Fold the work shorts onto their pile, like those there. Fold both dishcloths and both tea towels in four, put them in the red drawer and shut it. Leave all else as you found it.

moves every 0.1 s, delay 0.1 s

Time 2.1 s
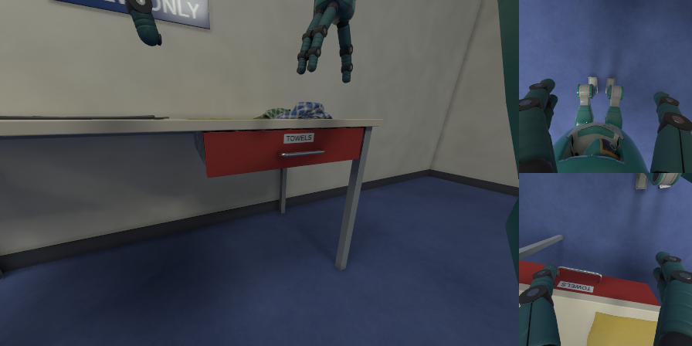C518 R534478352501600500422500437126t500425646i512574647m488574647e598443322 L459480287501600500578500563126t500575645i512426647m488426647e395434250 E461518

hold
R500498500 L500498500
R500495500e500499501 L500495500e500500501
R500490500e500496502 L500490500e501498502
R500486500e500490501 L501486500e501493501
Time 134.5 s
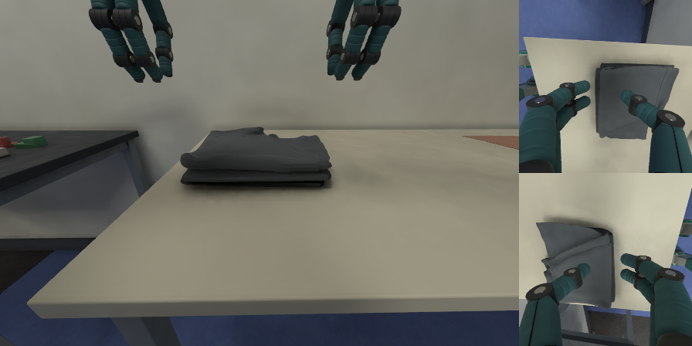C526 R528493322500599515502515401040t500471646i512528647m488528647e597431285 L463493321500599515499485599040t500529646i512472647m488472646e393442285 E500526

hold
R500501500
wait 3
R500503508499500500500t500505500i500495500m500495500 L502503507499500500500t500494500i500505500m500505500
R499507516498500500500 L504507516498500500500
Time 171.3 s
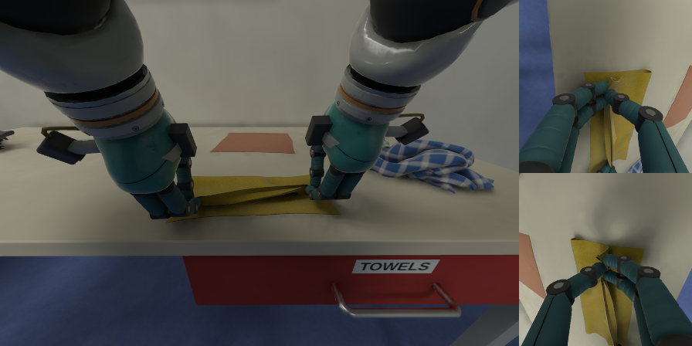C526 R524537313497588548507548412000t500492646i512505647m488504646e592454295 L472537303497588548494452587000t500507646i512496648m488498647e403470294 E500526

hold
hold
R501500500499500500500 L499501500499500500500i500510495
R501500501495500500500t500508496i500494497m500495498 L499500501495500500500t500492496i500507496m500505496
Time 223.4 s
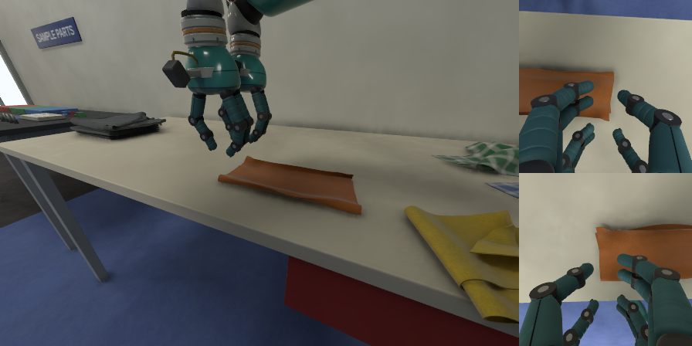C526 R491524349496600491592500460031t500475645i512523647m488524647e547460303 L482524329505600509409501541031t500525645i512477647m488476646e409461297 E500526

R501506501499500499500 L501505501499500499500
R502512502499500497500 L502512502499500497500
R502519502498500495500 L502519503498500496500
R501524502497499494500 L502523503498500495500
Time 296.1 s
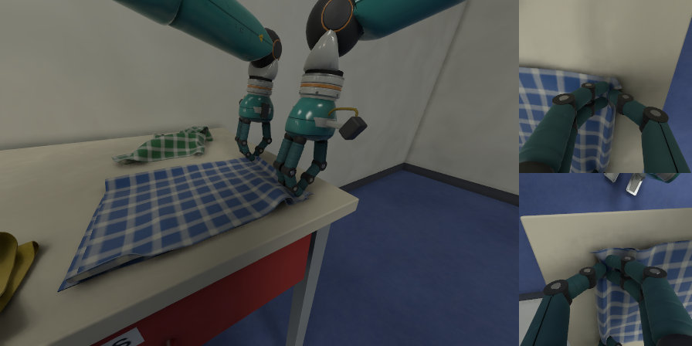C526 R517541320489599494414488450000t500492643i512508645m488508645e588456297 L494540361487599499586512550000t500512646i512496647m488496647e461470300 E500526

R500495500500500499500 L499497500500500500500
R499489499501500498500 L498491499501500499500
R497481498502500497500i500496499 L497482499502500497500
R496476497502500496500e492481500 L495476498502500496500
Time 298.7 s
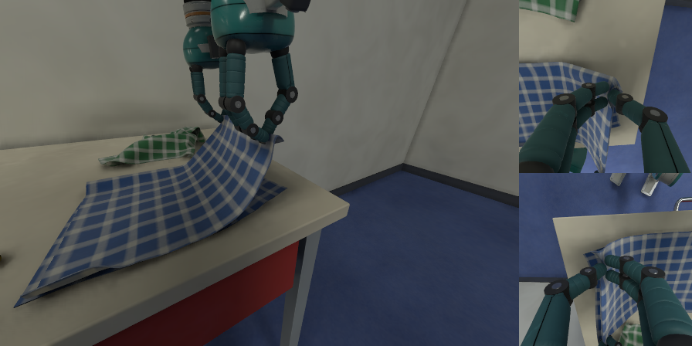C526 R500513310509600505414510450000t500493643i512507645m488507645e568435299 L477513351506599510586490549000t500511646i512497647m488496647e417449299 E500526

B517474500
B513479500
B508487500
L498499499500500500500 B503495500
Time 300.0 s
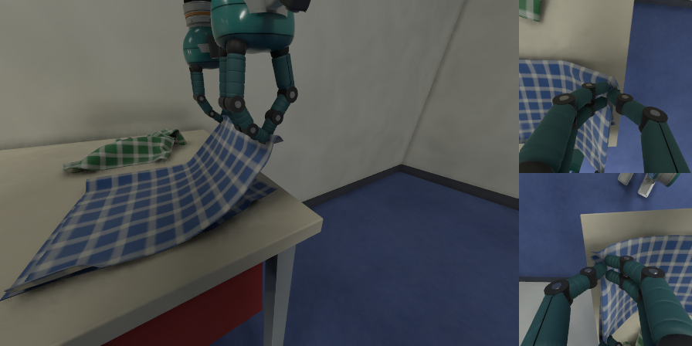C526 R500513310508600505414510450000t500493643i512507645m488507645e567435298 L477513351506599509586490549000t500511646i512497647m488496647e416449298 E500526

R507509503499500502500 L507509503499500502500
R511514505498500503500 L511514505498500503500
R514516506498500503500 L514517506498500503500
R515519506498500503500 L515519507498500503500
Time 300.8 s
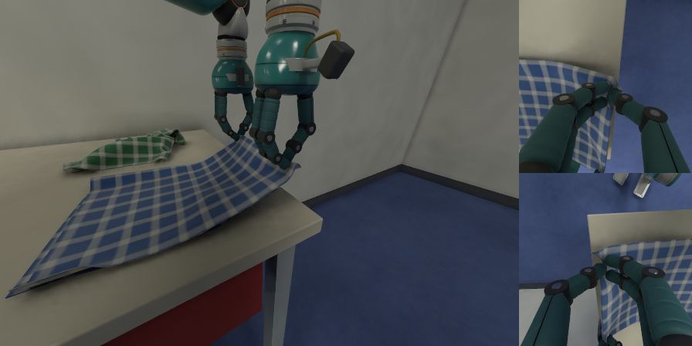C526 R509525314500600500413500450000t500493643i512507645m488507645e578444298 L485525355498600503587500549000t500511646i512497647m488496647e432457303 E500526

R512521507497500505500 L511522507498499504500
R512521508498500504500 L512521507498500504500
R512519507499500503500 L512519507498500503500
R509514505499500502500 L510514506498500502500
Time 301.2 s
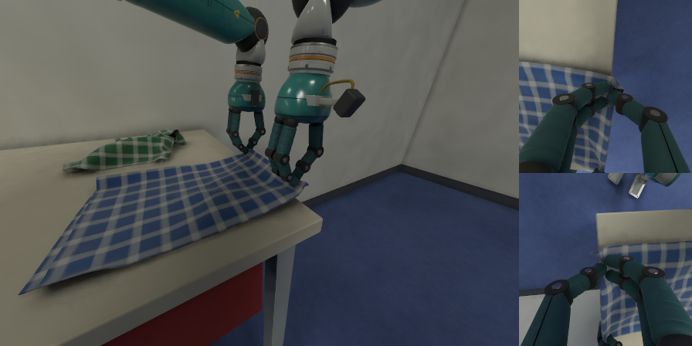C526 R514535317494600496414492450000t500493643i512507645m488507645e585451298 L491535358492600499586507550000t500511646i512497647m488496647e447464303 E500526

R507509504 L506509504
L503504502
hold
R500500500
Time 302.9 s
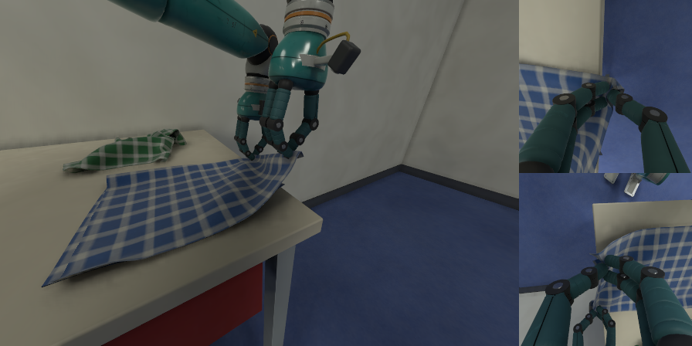C526 R510521320492600495414491450000t500494643i512507645m488503644e583445297 L494539360490599497586510550000t500511646i512497647m488496647e457469301 E500526

R499499500
hold
hold
R501500498 L498494499
R502500496500500499500 L496486498501500499500
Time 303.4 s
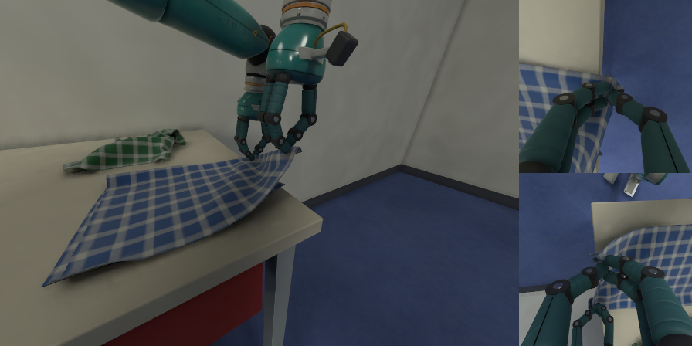C526 R510521320492600495414491450000t500494643i512507645m488504644e583444297 L494539360490599497586510550000t500511646i512497647m488496647e456468302 E500526

R501500495501500498500 L494478497502500498500
R500500494502500497500 L491474495502500497500
R498499493502500497500 L489473493501500497500
R496499493502500497500 L487475492501500497500
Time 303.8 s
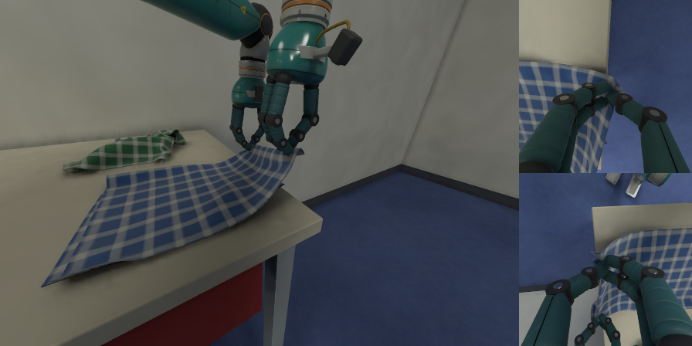C526 R510521318495600497414494450000t500494643i512507645m488504644e582443297 L490529358494600500587506550000t500510646i512497647m488497646e443460303 E500526

R494499493502500497500 L486477492502500497500
R492497492502500496500 L485478491502500496500
R486490490502500495500 L483480490502500495500
R480484488503500494500 L480481489503500494500
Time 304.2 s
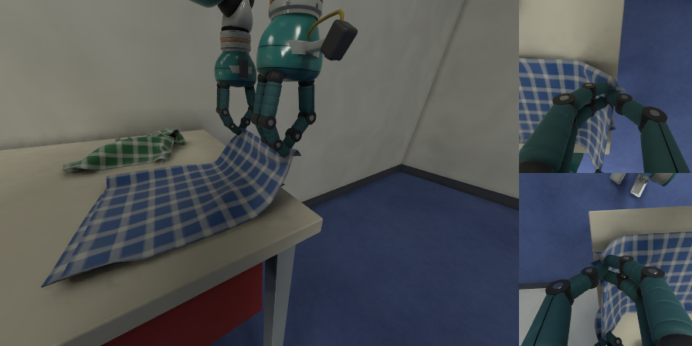C526 R508520315499600500413500450000t500495643i512507645m488503644e578441298 L485520355498600503587500550000t500510645i512497647m488497646e432454302 E500526

R477482487504500493500 L477484488504500493500
R476484486504500493500 L476487487503500493500
R475488485503500494500 L475490486502501494500
R475491485503500494500 L475491486502501494500
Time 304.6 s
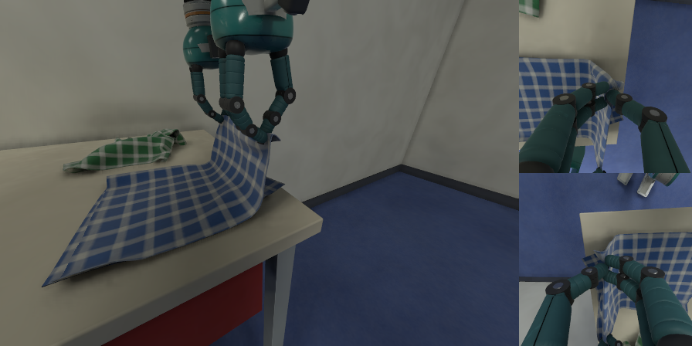C526 R497512309510599506414512450000t500495643i512507645m488503644e561434298 L475512349509599509586488549000t500510645i512497647m488497646e409449296 E500526

R475494485503500494500 L475494486503500494500e464494481
R474496485503500495500 L474496486503500494500
R475499485503500495500 L474499486502500494500
R475503485503500494500 L474503486502500494500
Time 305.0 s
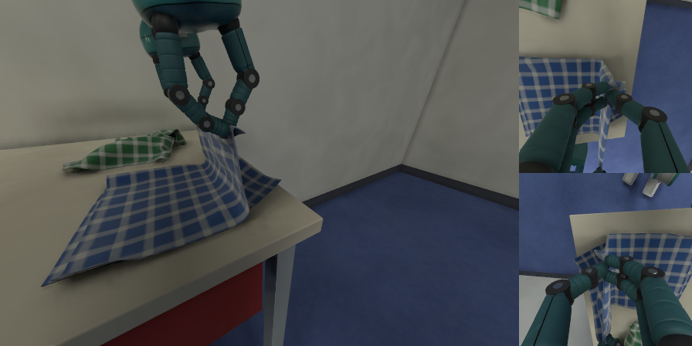C526 R487509304518598511415521451000t500495643i512507645m488503644e549431297 L465509343517598513585479548000t500510645i512497647m488497646e397448289 E500526

R475507485503500494500 L475507486502500493500
R475509485504500494500 L475509486502500493500
R475511485504500494500 L475511486502500494500
R477512486503500494500 L476511486503500494500
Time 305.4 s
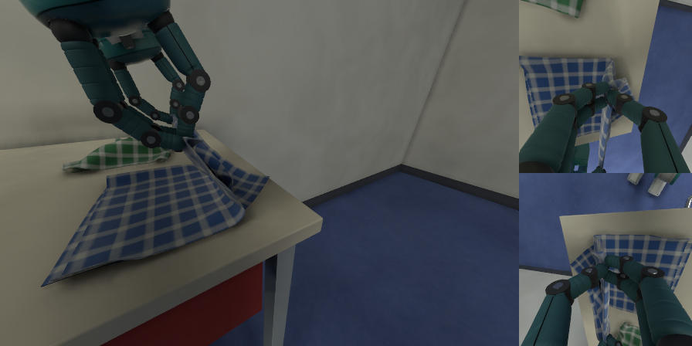C526 R476512297527595516418531452000t500495643i512507645m488503644e531432293 L454512337527595516582469547000t500510645i512497647m488497646e383450277 E500526

R478515487503500495500 L477514487503500494500
R479517487503500495500 L478517488503500494500
R479519488503500494500 L479519488503500494500
R480520488503500494500 L480520489503500494500
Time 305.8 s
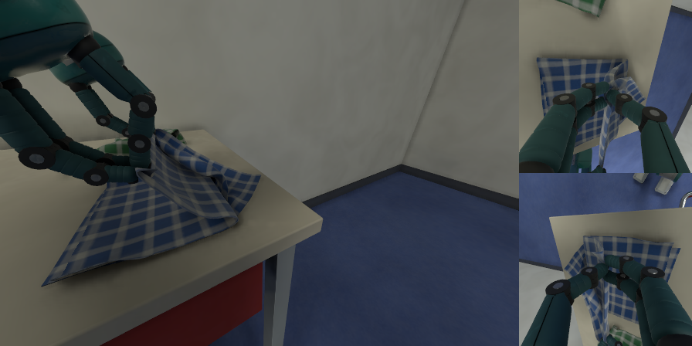C526 R467518291535591520421541454000t500495643i512507645m488503644e515437287 L444518331535591521579459546000t500510645i512497647m488497646e373452265 E500526

R482521489503500495500 L481521490503501495500
R484522490504500495500 L483522490503501495500
R485524491504500495500 L485523491503500494500
R486524492503500495500 L485523492503500494500
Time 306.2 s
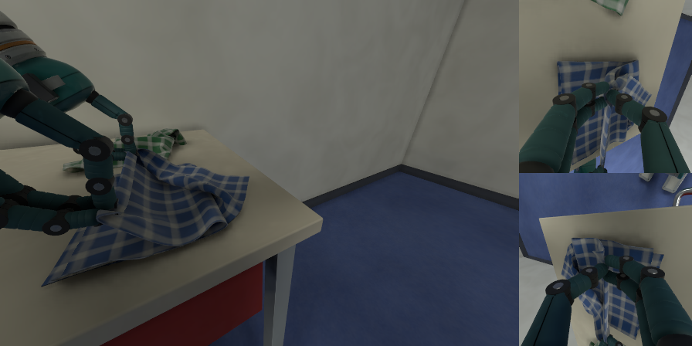C526 R458527287543587525425550457000t500495643i512507645m488503644e501446279 L436527326543587525576451543000t500510645i512497647m488497646e367453256 E500526

R489519494502500496500 L489519494502500496500
R494513496502500497500 L493513497502499497500
R498507498 L497506499
L499502500500500500500
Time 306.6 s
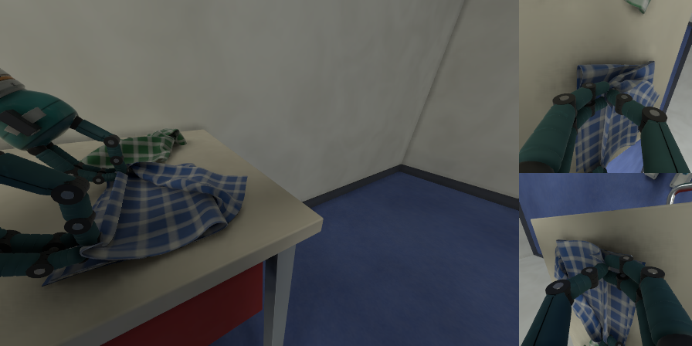C526 R454535284549582528428557459000t500495643i512507645m488503644e492456271 L431536324549582529571443541000t500510645i512497647m488497646e365455251 E500526

R500500500 L500500500
hold
R500500500499500501500
R500499499497500504500t500499500i500500499m500504501
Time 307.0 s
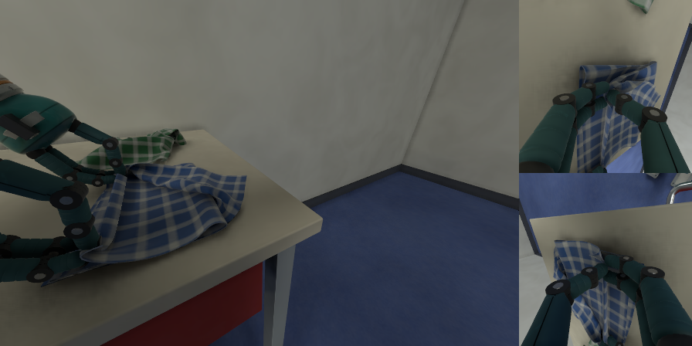C526 R454536284549583528428556459000t500495643i512507645m488503644e493456271 L431536324549583528572444541000t500510645i512497647m488497646e365455251 E500526

R501499499496500508500t500489502i500510501m500513502
R501499499495500509500t500482502i500516501m500518502
R500499498494500509500t500484502m500516502
R499499498494500509500t500490501i500509501m500510501
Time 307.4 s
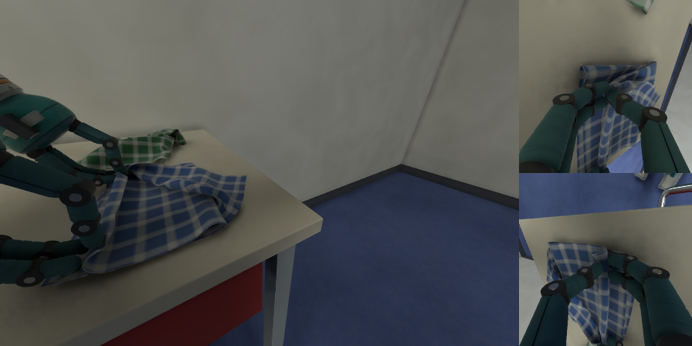C526 R454536283541588524423547456012t500485645i512515646m488514646e497453276 L431536324549583528572444541000t500510645i512497647m488497646e365455251 E500526

R499499499495500510500
R499500499495500510500
R499500499494500509500i500501500
R499500499494500509500
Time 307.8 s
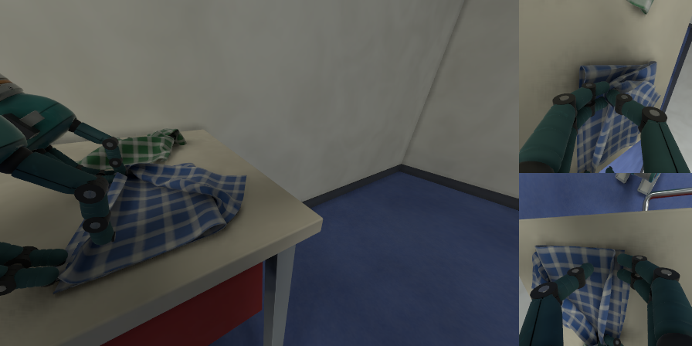C526 R453536282527595516418532453031t500475646i512523647m488523647e505450283 L431536324549583528572444541000t500510645i512497647m488497646e365455251 E500526

R499501499495500509500
hold
R500500500499500502500
hold
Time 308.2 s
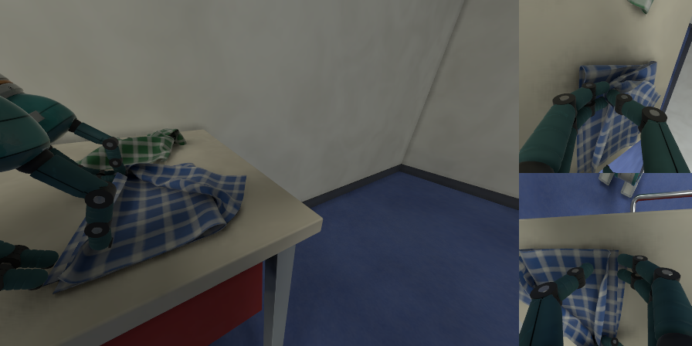C526 R452536282516598510415519451032t500475646i512524647m488524647e511450288 L431536324549583528572444541000t500510645i512497647m488497646e365455251 E500526

hold
R494500497498500503500
R488500493496500506500
R484500491494500509500
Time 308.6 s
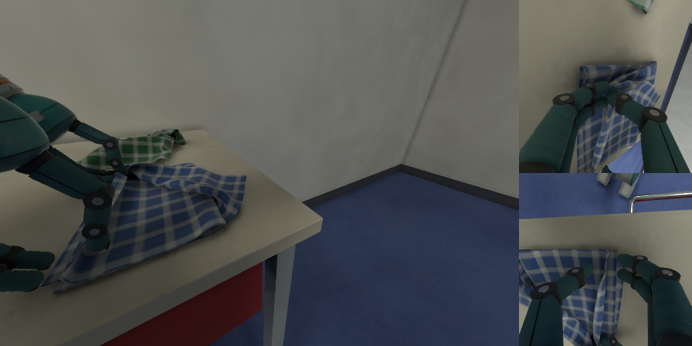C526 R450536281512599507414514450032t500475646i512524647m488524647e512451288 L431536324549583528572444541000t500510645i512497647m488497646e365455251 E500526

R482497491494500511500
R486486493496499508500
R492475496498497503500
R501472504500494500500
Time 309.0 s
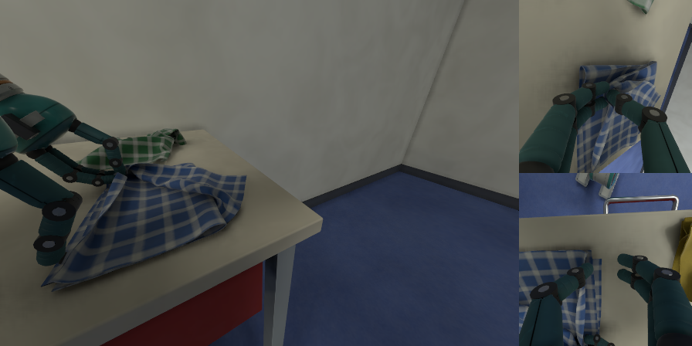C526 R444532277500600500414500449032t500475646i512524647m488524647e514450290 L431536324549583528572444541000t500510645i512497647m488497646e365455251 E500526

R510474513500492500500
R517476520500491500500
R521479524500491500500
R521485525500490500500
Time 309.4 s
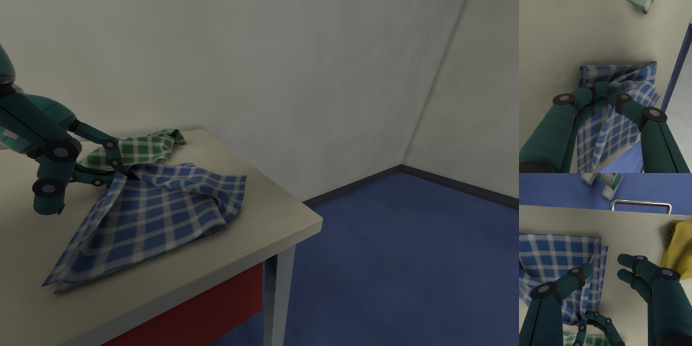C526 R449521284500600500421500439032t500475646i512524647m488524647e522444293 L431536324549583528572444541000t500510645i512497647m488497646e365455251 E500526

R521492525500490500500
R521497525500489499500
R520499526500487499500
R520501527500486500500
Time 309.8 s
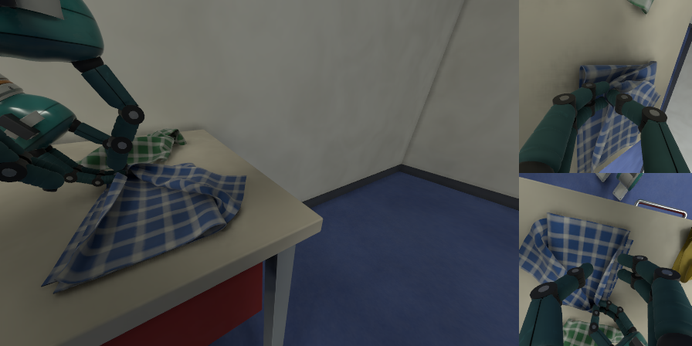C526 R458517295500600500433500426032t500475646i512524647m488524647e532444297 L431536324549583528572444541000t500510645i512497647m488497646e365455251 E500526

R520501527501487500500
R520501527501487500500
R520501527500487500500
R521501528500486500500
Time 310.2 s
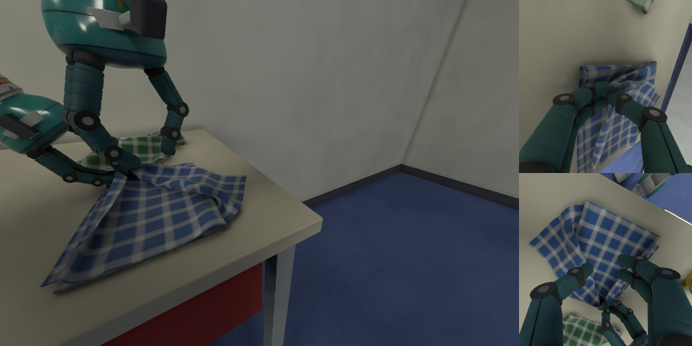C526 R466518305500600500447500415032t500475646i512524647m488524647e539446300 L431536324549583528572444541000t500510645i512497647m488497646e365455251 E500526

R520502527500486500500
R519503527500487500500
R518504525500488500500
R517507525499488500500
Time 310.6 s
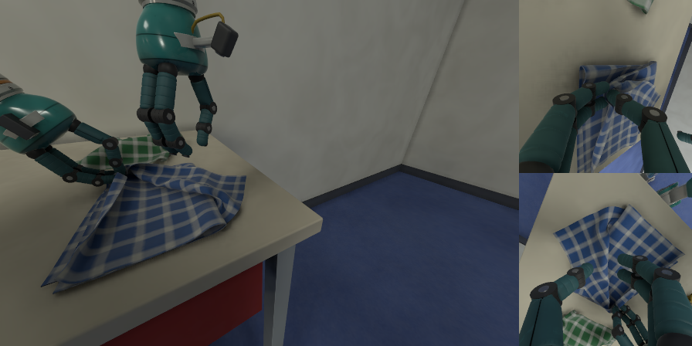C526 R475519317500600499466499406032t500475646i512524647m488524647e547449302 L431536324549583528572444541000t500510645i512497647m488497646e365455251 E500526

R517512525499488500500
R516517525498488501500
R515519522498489501500
R511516517499492500500
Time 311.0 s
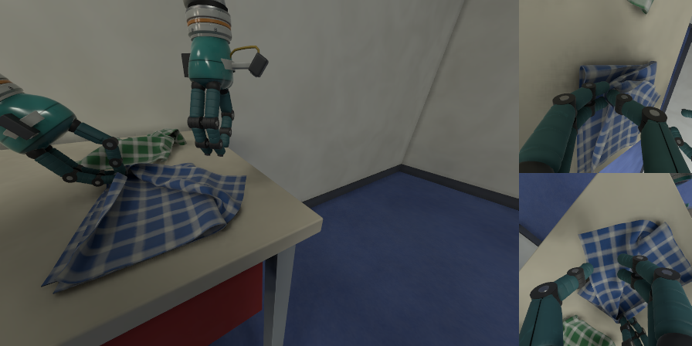C526 R483525329499600496486496401032t500475646i512524647m488524647e552456303 L431536324549583528572444541000t500510645i512497647m488497646e365455251 E500526

R507510511500495500500
R503505505500497500500
R501502502
hold
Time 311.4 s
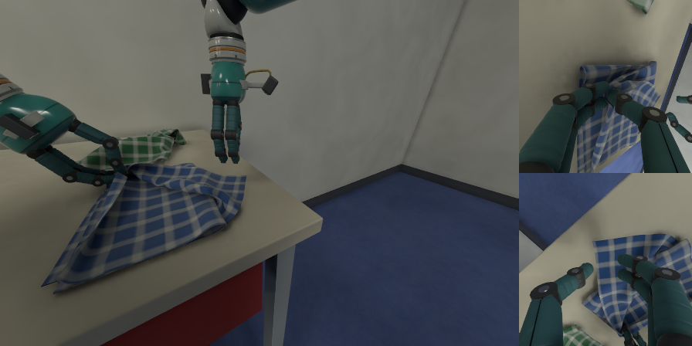C526 R486529333499600495493495400032t500475646i512524647m488524647e552458303 L431536324549583528572444541000t500510645i512497647m488497646e365455251 E500526

hold
R500511499
R500523498501500500500
R500528498
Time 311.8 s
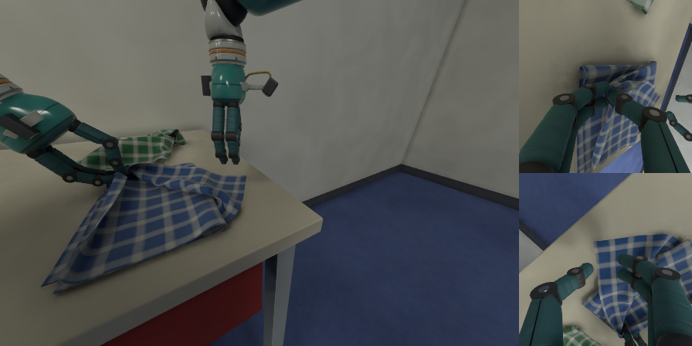C526 R486531333500600495493495400032t500475646i512524647m488524647e552459303 L431536324549583528572444541000t500510645i512497647m488497646e365455251 E500526

R500524500
R501515501
R500505500
hold
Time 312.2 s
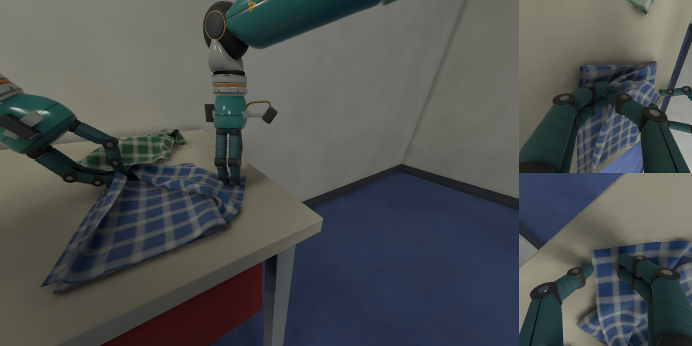C526 R486540333500600496493496400031t500475646i512524647m488524647e552464303 L431536324549583528572444541000t500510645i512497647m488497646e365455251 E500526

hold
R500501498t500505500i500495500m500494500
R500502496
R500502495t500505500i500495500m500494500
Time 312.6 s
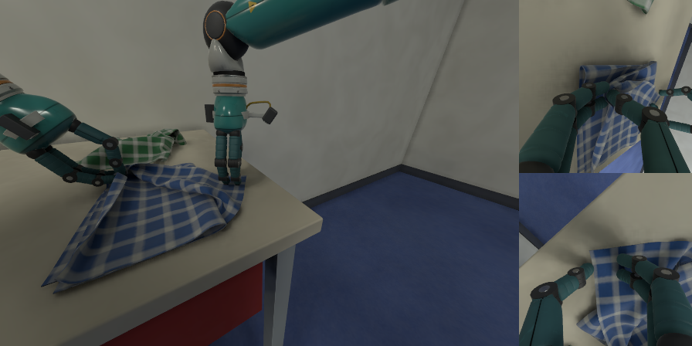C526 R486540333500600496493496400027t500477646i512522647m488521647e552464303 L431536324549583528572444541000t500510645i512497647m488497646e365455251 E500526

R500502496t500505500i500495500m500494500
R500502496t500505500i500495500m500494500
R500502496t500505500i500495500m500494500
R500502496t500505500i500494500m500494500
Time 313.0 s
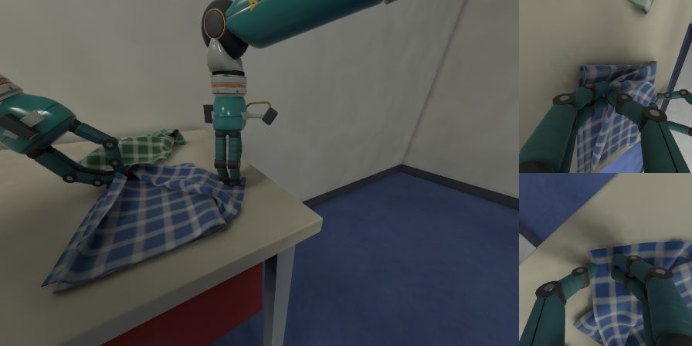C526 R486540331500600497493497400015t500482646i512515647m488513647e552464304 L431536324549583528572444541000t500510645i512497647m488497646e365455251 E500526

R500502496t500505500i500494500m500494500
R500502496t500506500i500494500m500494500
R500502496t500506500i500494500m500494500
R500502497t500506499i500494499m500493499
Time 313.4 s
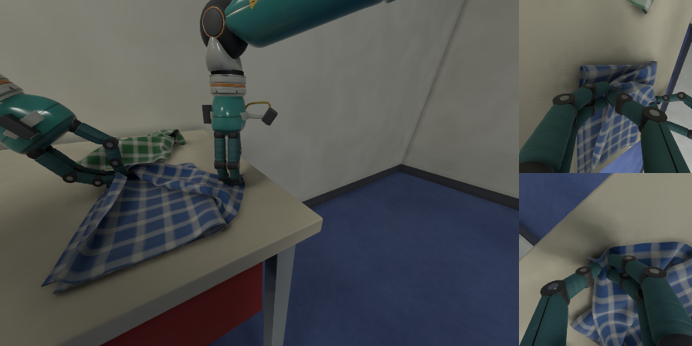C526 R486540330499600496493496400004t500487646i512509647m488506647e553464304 L431536324549583528572444541000t500510645i512497647m488497646e365455251 E500526

R500502498t500506499i500494499m500494499
Rt500506499i500494499
Rt500501499i500495500
Rt500501499i500495500m500498499
Rt500506498i500497499m500495498
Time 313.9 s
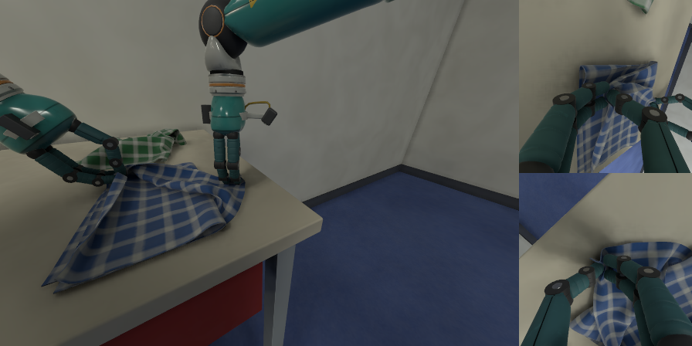C526 R486540329499600496493496400000t500488646i512504647m488504648e553463304 L431536324549583528572444541000t500510645i512497647m488497646e365455251 E500526

Rt500511496i500495497m500492496
Rt500513495i500494496m500490496
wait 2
R500496498500501500500
R499489497501501500500
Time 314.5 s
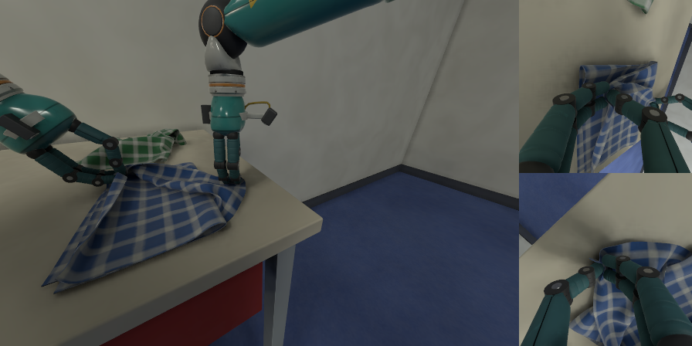C526 R486540329499600496493496400000t500489646i512504646m488504648e553464304 L431536324549583528572444541000t500510645i512497647m488497646e365455251 E500526

R498480496502502500500m500490495 L500499500
R496476492502503499500e499481499
R495475490502504499500e498479498 L500499500
R494476489503506499500 L500499500
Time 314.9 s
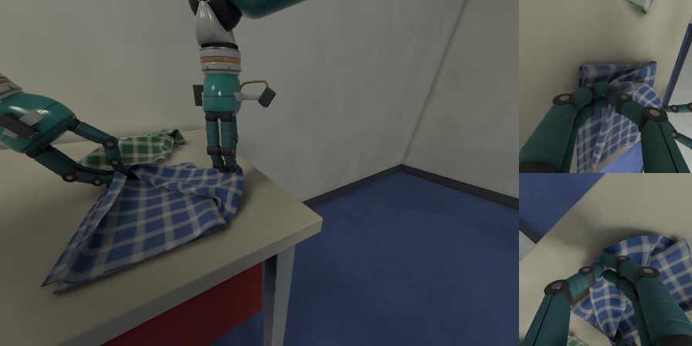C526 R484532326500600499489499401000t500489646i512504646m488504647e553458303 L431535324549583528572444541000t500510645i512497647m488497646e365455251 E500526

R493477487503508499500 L500499501
R492479484503510499500 L500499500
R490480482504511499500 L500497501
R489483480504511499500
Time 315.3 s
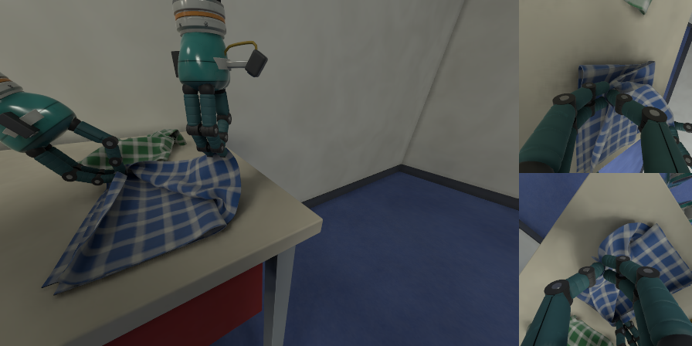C526 R481522320502600505476505403000t500489646i512503646m488504647e552450302 L431535324549583528572444541000t500510645i512497647m488497646e365455251 E500526

R488487479505512498500 L499498501
R488490478505513497500 L499497501
R487492476505514497500 L499497501
R486494475506515497500 L499498501
